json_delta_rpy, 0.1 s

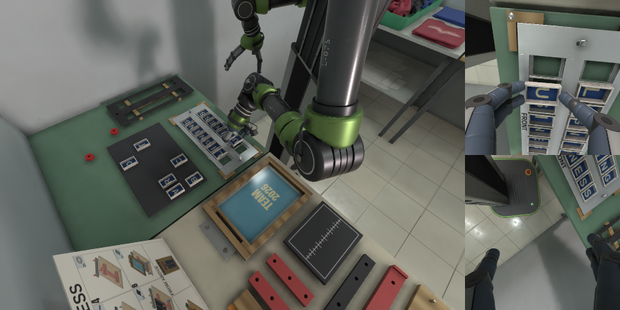R 80 -221 1013, 22 0 -98, 98 0 22, 126, tips 0 -75 146, 12 74 147, -12 74 147. L 162 59 888, 1 -11 -99, 87 50 -5, 49, tips 0 33 145, 12 -33 146, -12 -33 146. Base. Camera 300 590 1534, -14 -57 -81, -98 18 4

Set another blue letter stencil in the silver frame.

{"left": {"position": {"x": 0.6, "y": 0.1, "z": -3.0}, "grip": 0.27}}
